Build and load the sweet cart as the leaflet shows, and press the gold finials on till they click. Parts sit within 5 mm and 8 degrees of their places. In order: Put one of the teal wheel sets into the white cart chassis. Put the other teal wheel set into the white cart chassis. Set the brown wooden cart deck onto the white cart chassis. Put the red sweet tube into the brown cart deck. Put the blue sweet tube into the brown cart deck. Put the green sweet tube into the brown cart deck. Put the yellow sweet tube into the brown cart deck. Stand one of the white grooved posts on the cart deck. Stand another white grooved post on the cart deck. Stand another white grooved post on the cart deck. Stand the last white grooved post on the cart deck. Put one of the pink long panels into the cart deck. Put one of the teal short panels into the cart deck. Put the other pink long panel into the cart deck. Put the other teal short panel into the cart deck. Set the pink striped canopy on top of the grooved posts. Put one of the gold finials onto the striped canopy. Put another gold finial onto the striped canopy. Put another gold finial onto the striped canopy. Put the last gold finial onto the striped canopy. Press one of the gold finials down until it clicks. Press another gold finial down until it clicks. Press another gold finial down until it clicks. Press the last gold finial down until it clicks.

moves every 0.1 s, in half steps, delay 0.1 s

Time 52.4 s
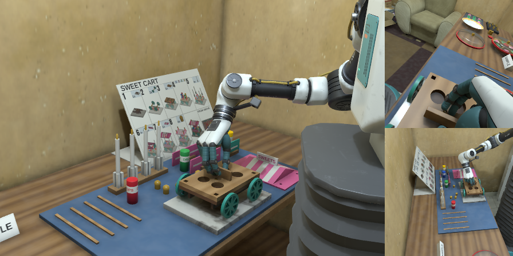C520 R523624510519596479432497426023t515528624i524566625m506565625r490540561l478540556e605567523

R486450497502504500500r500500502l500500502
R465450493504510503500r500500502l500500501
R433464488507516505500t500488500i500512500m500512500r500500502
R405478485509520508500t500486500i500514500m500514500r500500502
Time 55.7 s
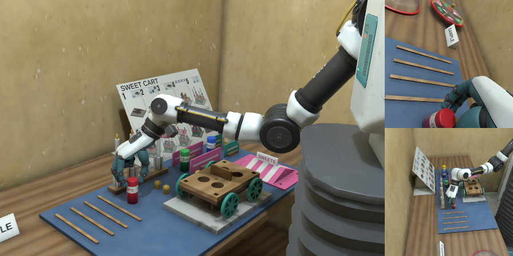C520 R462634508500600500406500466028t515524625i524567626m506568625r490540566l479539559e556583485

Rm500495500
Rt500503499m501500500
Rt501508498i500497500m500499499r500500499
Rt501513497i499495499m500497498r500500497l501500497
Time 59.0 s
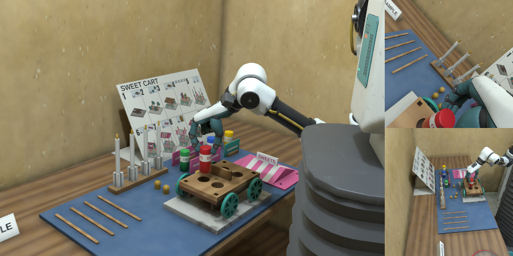C520 R512607506500600501410500543026t515525625i524566625m506566625r490543556l478542551e604594481

R501534496499500504500
R500528498
R498524498
R498520498
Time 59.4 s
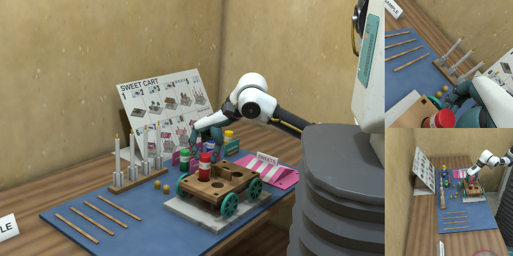C520 R512613505498600500410498543026t515525625i524566625m506566625r490543556l478542551e608594479

R500518498t501510497
Rt500512497i499494498
Rt500513497m499496499
Rt499512497i499493498
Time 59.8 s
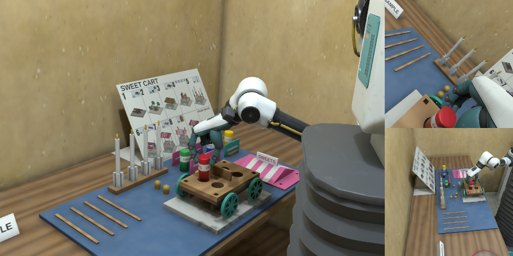C520 R511615505497600500410497543025t516525624i524566625m506565624r490543556l478542551e608594478

hold
R502502500498500500500
R502494502493500503500
R502488502489500506500
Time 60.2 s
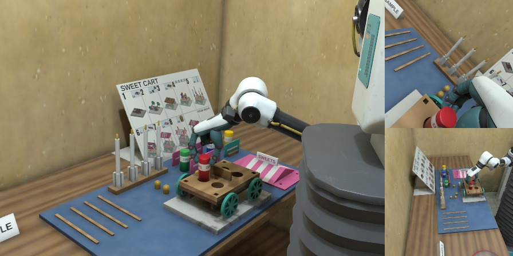C520 R512615505496600500410497543025t516525624i524566625m506565624r490543556l478542551e609594479

R502484502488500508500
R502484498493500507500t500507499i499495499m501497500
hold
R499494496
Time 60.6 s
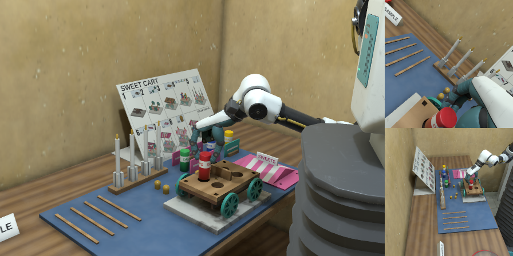C520 R512613506492599493410496543025t514525624i524566625m506566625r490543556l478542551e613590487

Rm500497499
hold
hold
hold
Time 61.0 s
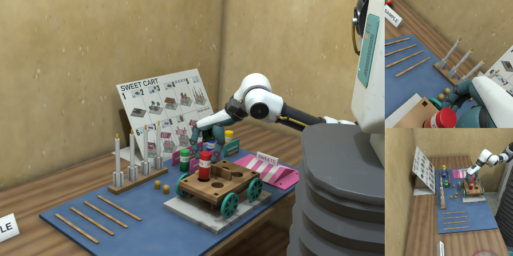C520 R512612506492599493410496543026t514525624i524566625m506565625r490543556l478542551e614590488

R498498498t502509499
hold
R496498497
hold
hold
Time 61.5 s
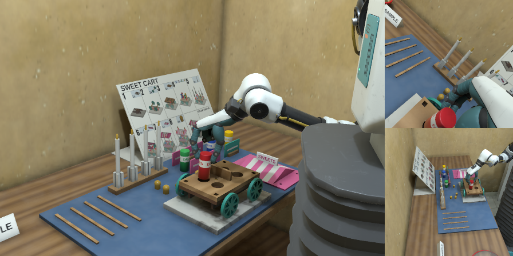C520 R512612506492599493410496543026t515525625i524566625m506565625r490543556l478542551e614590488

hold
R496498497501500496500
R495500495503500492500
R495500495503500492500
R497500495
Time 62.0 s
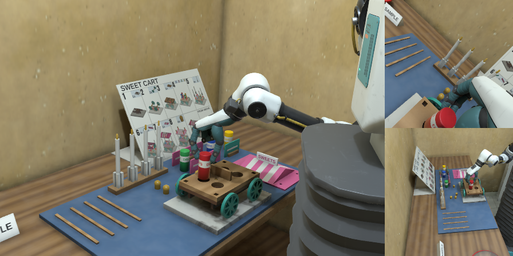C520 R512612506494600494410497543026t515525625i524566625m506565625r490543556l478542551e611591486

R498506498
R500514498
R500518498
R498516498
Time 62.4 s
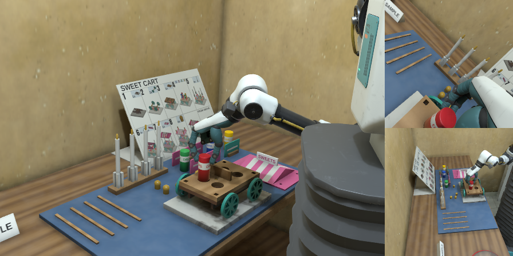C520 R512614505496600495410499543026t515525625i524566625m506565625r490543556l478542551e610592484

R498510498
hold
hold
Rt500506498i500496499m500498499
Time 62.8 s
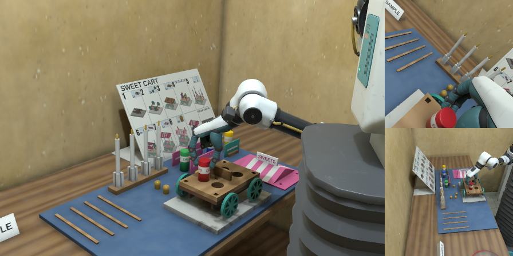C520 R512617505496600495410499543026t515525625i524566625m506565625r490543556l478542551e611592482

Rt500502500i500499500m500499500
Rt500499500i500501500m500501500
Rt500497500i500503500m500503500
Rt500495500i500505500m500505500
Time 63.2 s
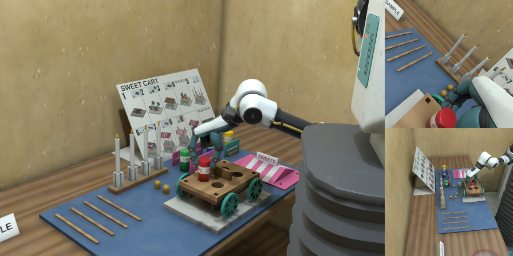C520 R512617505496600495410499543028t515523625i524567626m506566625r490543556l478542551e611592483

Rt500493500i500509500m500509500r500500503l501498503
Rt500496500i500506500m500507500r500499504l500499503
Rr500498507l500499504
Rr500499504
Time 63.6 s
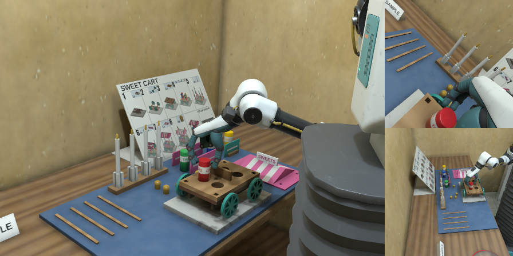C520 R512617505496600495410498543042t514517625i524575625m506575625r490542559l478541554e611592483

Rt501501500r500501503
R498496498r500500502l500500502
R498484498r500500502
R498470498
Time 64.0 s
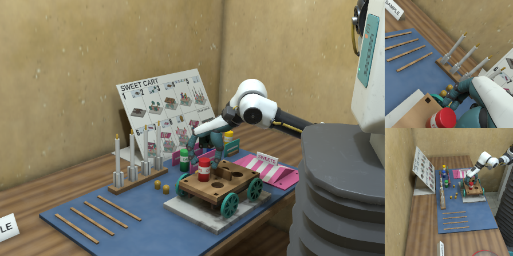C520 R512616505496600494410499543042t515518625i524575625m506576625r490541564l478540557e611592483

R500462502r500499501l501500501
R500464510500500498500t500496500i500504500m500504500r500499501
R499470528
R498478544502500498500r500500501l500499501
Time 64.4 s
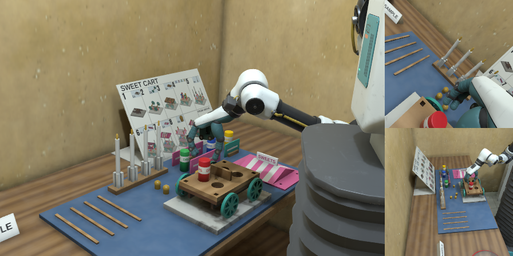C520 R512610507496600495410499543046t515517625i524577625m506578625r490540565l479540558e610591487

R499488561
R498494569503498496500
R496502579l501500501
R494508588502500498500
